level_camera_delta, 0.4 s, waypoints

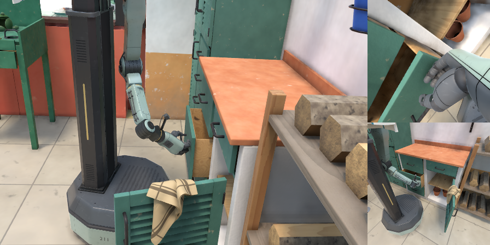R 52 824 1483, 38 25 89, 65 61 -45, 30, tips 20 32 149, 27 80 150, 5 81 150, -16 81 145. Camera 1364, 3 44 90, 100 -6 0

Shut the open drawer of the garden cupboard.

R557498502504499493501t500499500i501503500m500500500r499500500
